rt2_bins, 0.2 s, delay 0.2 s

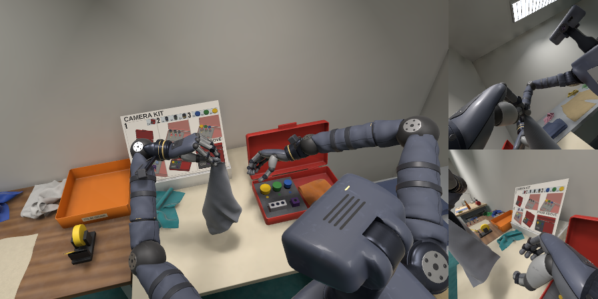R 576 -98 227, -23 74 -63, 95 32 3, 37, tips 15 20 124, 21 72 125, 4 73 125, -13 74 122, -28 76 110. L 521 66 407, -40 -71 -57, 28 50 -82, 0, tips 15 -59 119, 22 -45 124, 6 -52 127, -13 -47 122, -28 -49 109. Base. Camera -77 249 977, 72 -26 -64, -39 -92 -7

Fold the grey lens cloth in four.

0 131 131 129 124 129 153 158 128 128 128 128 128 129 128 128 128 128 128 128 128 128 128 125 128 128 128 128 127 255 128 128 128 128 128 128 128 128 128 128 128 128 128 128 128 128 128 128
